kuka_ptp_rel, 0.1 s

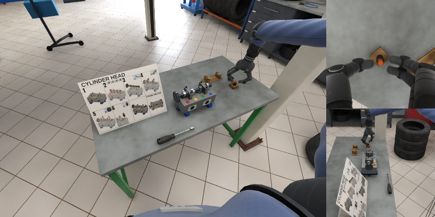R joints 100 55 -125 64 -65 20 43, 839 -708 871, 4 6 -100, 52 85 7, 32, tips 0 -27 159, 15 27 160, -15 27 160. Torso joints 728. Base. Head -12 49. Camera 133 -25 1540, 64 -13 -76, -21 -98 0

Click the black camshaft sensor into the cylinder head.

PTP_REL {A1 -0.55, A2 -0.03, A3 0.14, A4 -0.10, A5 0.41, A6 -0.12, A7 0.06}
GRIP(22.4)
SET_index({index_x 0.0, index_y -2.0, index_z 0.0})
SET_middle({middle_x 0.0, middle_y -1.8, middle_z 0.0})
